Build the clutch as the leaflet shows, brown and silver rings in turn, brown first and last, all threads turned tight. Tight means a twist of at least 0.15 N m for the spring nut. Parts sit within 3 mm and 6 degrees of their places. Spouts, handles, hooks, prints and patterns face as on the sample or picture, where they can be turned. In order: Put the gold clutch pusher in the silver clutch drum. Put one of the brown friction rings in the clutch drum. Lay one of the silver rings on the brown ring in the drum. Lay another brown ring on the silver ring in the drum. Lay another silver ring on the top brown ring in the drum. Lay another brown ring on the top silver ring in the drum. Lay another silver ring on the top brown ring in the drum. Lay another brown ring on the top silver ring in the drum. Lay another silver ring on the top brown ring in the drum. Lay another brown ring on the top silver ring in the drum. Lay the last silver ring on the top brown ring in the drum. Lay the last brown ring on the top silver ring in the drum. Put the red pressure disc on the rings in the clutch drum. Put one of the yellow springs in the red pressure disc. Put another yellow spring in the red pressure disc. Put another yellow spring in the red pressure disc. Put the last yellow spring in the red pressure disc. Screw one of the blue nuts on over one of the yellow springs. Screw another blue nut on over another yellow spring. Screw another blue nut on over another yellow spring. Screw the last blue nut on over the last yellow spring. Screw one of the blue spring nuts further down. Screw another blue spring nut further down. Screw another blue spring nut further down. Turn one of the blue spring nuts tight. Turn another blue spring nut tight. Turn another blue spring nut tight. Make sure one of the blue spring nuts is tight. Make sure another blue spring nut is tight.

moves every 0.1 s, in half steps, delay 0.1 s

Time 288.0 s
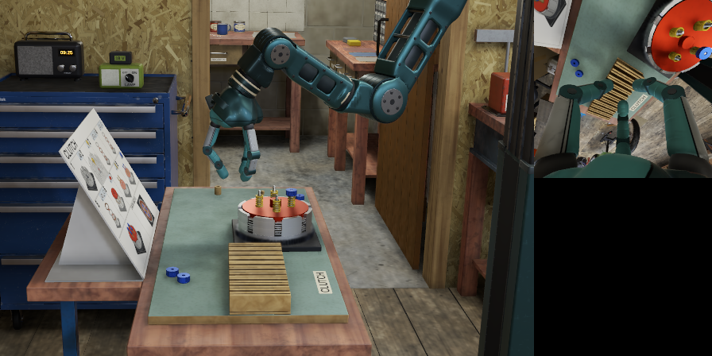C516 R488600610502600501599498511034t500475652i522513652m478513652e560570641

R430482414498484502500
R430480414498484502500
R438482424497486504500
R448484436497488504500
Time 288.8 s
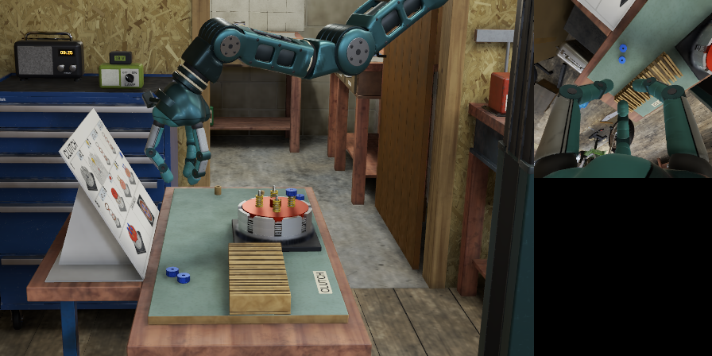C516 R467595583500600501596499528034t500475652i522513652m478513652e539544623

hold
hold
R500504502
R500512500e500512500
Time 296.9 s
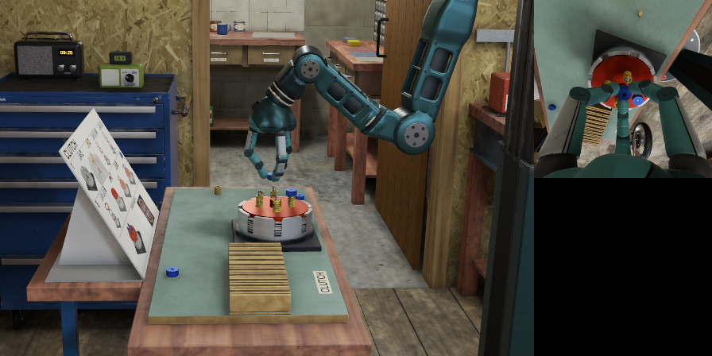C516 R507613652500600499599500486018t500485652i515509652m484509652e579590658

Ri487495494
Ri487495494
R500500500i487495494
R500502500i487495494
R500506502i487495494
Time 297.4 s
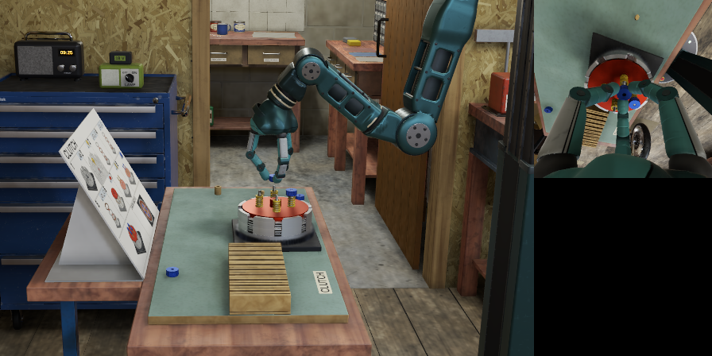C516 R508613653500600500599500487018t500485652i515509652m484509652e581590659

R500508502i487496494
R500510502i487496494
R500512502i487496494
R500512502i487496494
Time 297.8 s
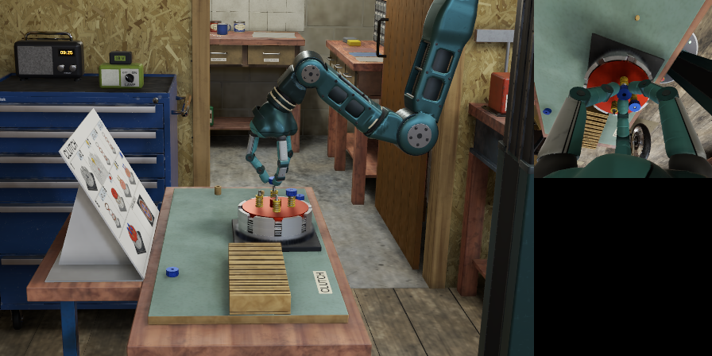C516 R508615653500600500599500487018t500485652i515509652m484509652e581590659

R500510500i487496494
R500510500i487496494
R500512500i487496494
Ri487496494
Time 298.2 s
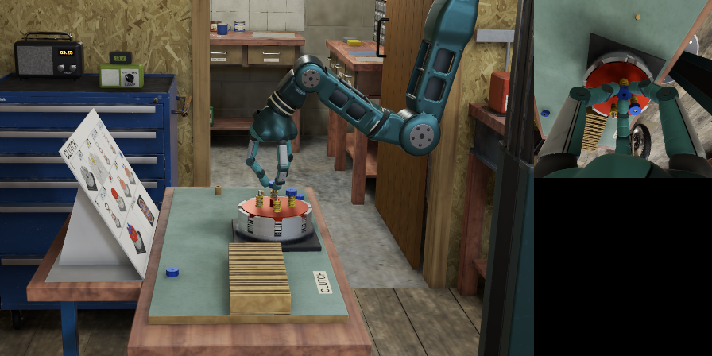C516 R508618653500600500599500487018t500485652i515509652m484509652e583591659

R500502500i487496494
Ri487496494
Ri487496494
R500498502500506500500t499508496i487496494
R500498502500530500500t499508496i487496494
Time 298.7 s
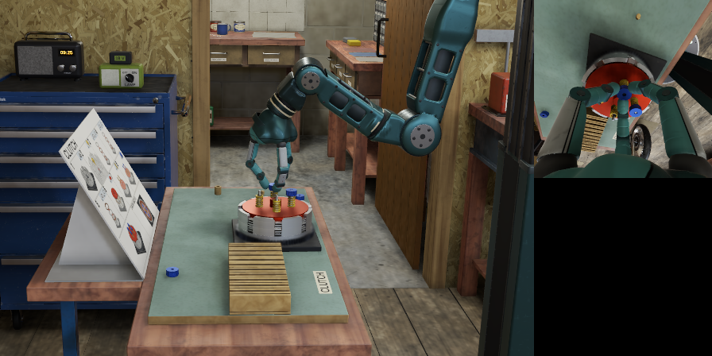C516 R508618653500600500599500487018t500485652i515509652m484509652e583591659

R502498502500556500500t499508496i487496494
R502498502500570502500t499508496i487496494m514492492
R502498502500568500500t500506497i490497495m511494494
R502498502500544500500t500502499i497499498m504498498
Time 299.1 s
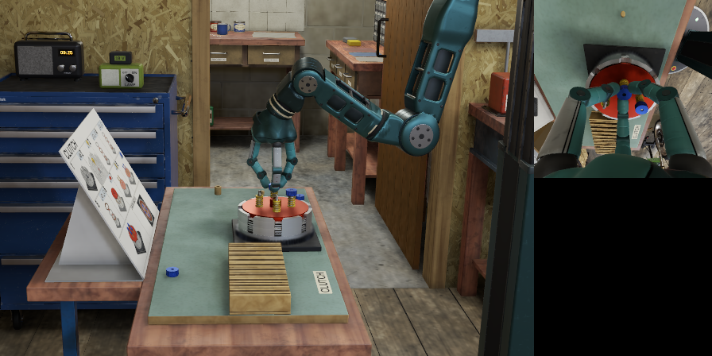C516 R508618653500600500590500456018t500485652i515509652m484509652e581590658

R500498500t500499500i501500500m499500500
R500500498500500500500t500499500i501501500
R503502495t500498500i501501500m499501500
R515502489t500498500i502501500m498501500
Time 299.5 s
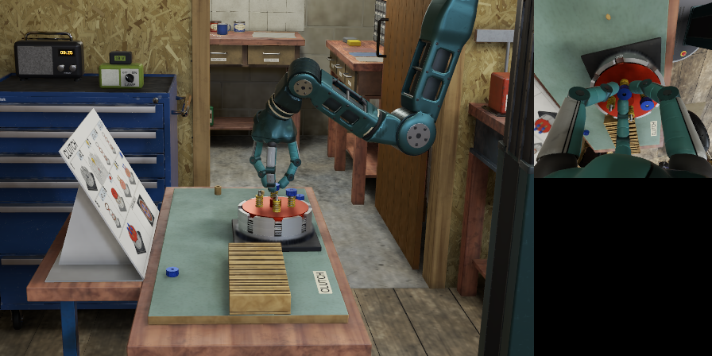C516 R508618653500600500580500439021t500484652i517510652m482510652e580590657

R523502486500502500500t500497500i503502500m497502500
R526502493t500499499i502501500m498501500
R526502503500500498500i500500499m500500499
R512504519t500507497i499499500m501499500
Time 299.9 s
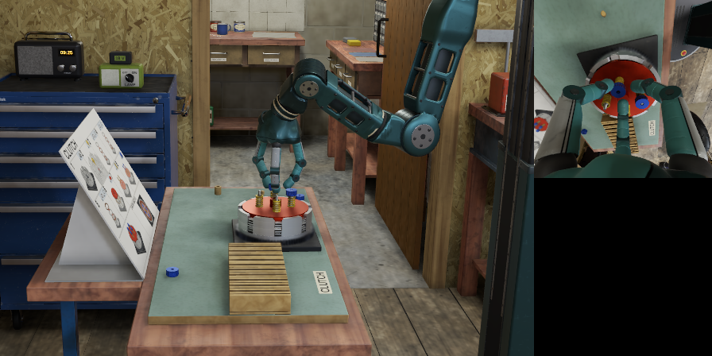C516 R510618652499600500579501439031t500474654i519511652m480512652e582590657

R492502527t500509496
R479502520t500507497
R473500511t500499500
R471502510
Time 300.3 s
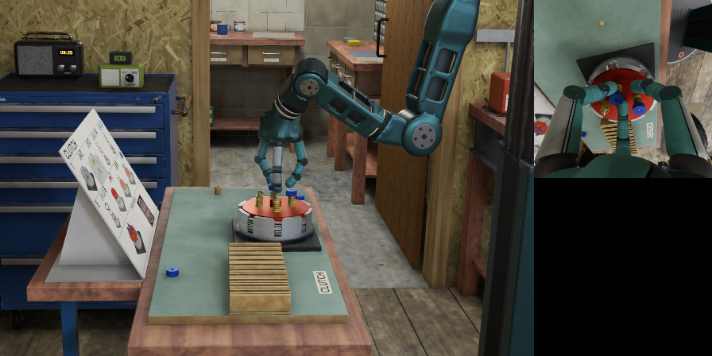C516 R511619655500600500580500439028t500482650i518511652m477513653e582590658

R473502513m507496498
R476502497t500499501m508495497
R482500478m509495497
R494498468m507496497
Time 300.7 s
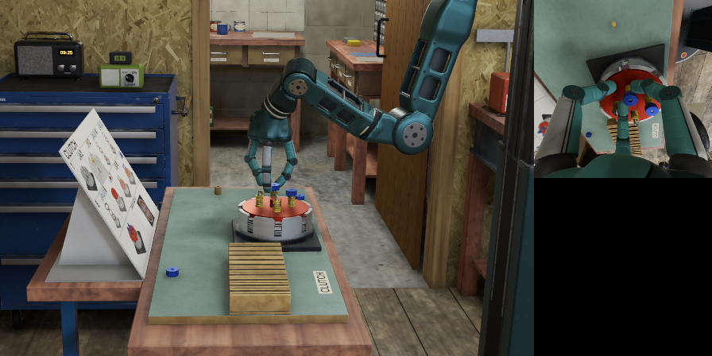C516 R505619656500600500579500439028t500479651i518511652m478512653e578589657

R504498470t500499500i500500499m501500500
R507500469i496498498m498501501
R504502470i493496497m497502501
R514502481i491495497
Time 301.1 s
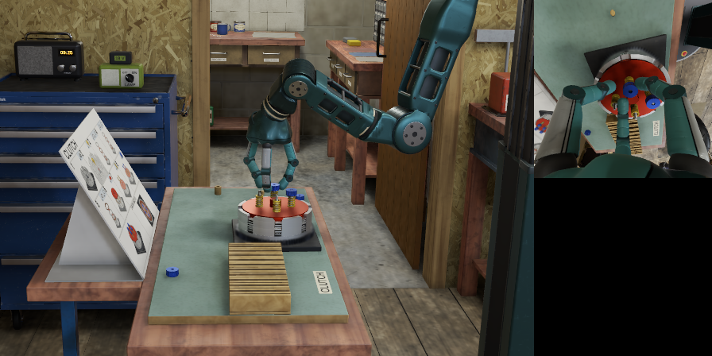C516 R506619651500600500579500439030t500478652i525515654m483510651e577589655

R527500496i490494497
R529500510i492495497
R523500519i499499500
R524502521i502501501
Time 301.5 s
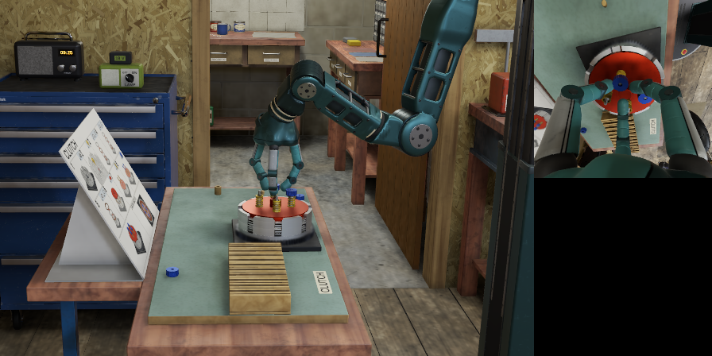C516 R509619649499600500580501439027t500475653i516509651m481511652e581590656

R525502517t500506498
R510502522t500508498i503501501
R490502527t500509498
R477500520t500506498
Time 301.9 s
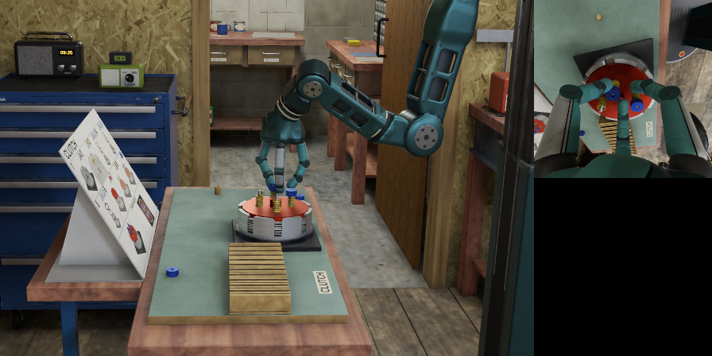C516 R512619653500600500579500439028t500476653i518510652m481511652e584591657

R473500511t500499500m501500500
R471500510
R473502513t500497501m506497498
R476502497m507496498
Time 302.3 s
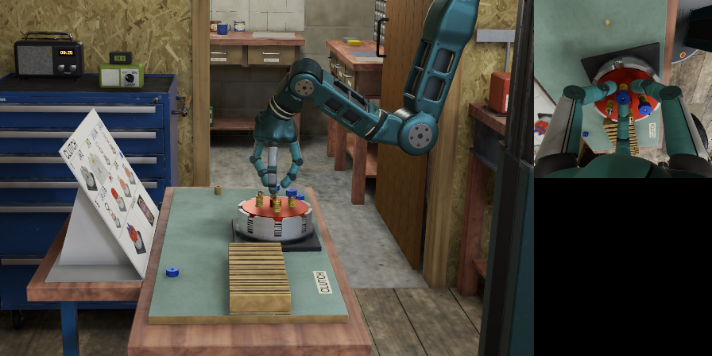C516 R508619655500600500580500440031t500479652i519511652m475514654e580590657

R484500478m508495497
R496498469
R504500470m501500500
R504500470m498501501
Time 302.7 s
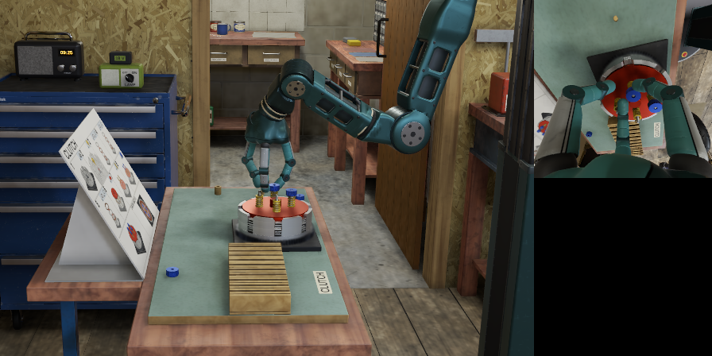C516 R505619654500600500579500439029t500478652i523513653m482510651e577589656

R504500472i494496498
R514500481i492495498
R527502496i491495497
R529502510i492496497
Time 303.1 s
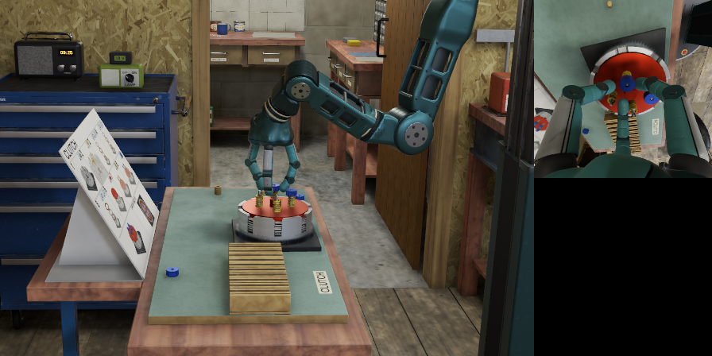C516 R507619649500600500579500439030t500478652i523513653m481511652e578589655

R523500519i499500500
R524502521i502501501
R525502517
R510502522t500507498i502501501
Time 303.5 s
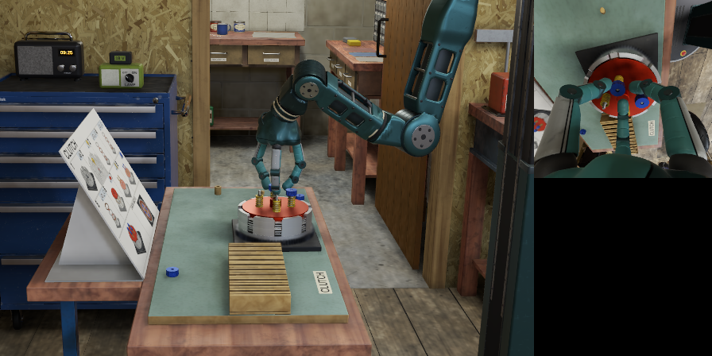C516 R511619651499600500580501439030t500472654i517510652m481511652e582590657

R490502527t500508497
R477500520
R473500511t500499500
R471500510
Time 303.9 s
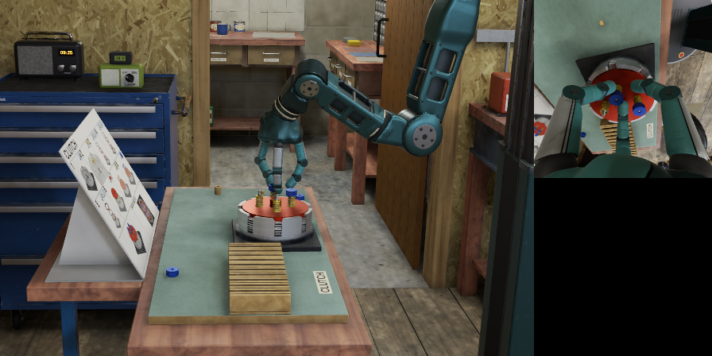C516 R511619655500600500580500440030t500480651i519511652m477513653e582590658

R473502513m506497498
R476502497m507496498
R482500478m508495498
R494498468m506497498
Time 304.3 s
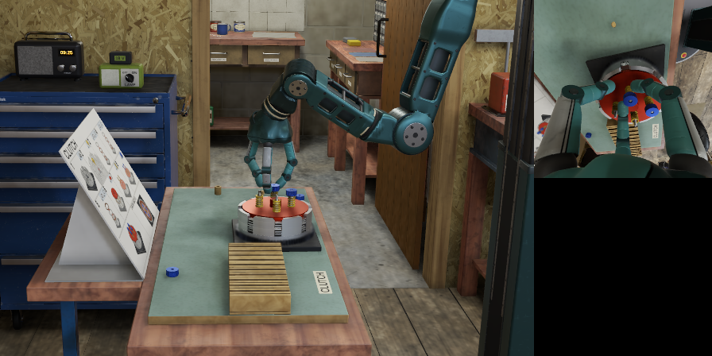C516 R505619656500600500579500439030t500477652i519511652m478513653e578589657

R504498472m501500500
R506500471m498501500
R504502472i494496498
R514502481i492496497
